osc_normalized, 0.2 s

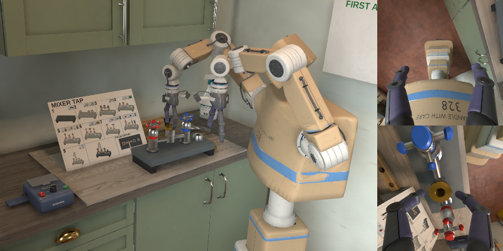R 366 -426 188, 0 0 -100, -17 99 0, 64, tips 0 -41 146, 0 40 147. L 283 -33 307, 0 0 -100, 0 -100 0, 126, tips 0 75 146, 0 -74 147. Base. Camera 726 1333 864, -23 -91 -35, -97 22 6

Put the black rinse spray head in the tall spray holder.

[0.004, -0.001, -0.119, 0.000, 0.000, 0.000, -0.01, 0.000, 0.000, 0.000, 0.000, 0.000, 0.000, 0.000, 0.000, 0.000, 0.000, 0.000, 0.000, -1.00, 0.000, 0.000, 0.000, 0.000, 0.000, 0.000, 0.000, 0.000, 0.000]
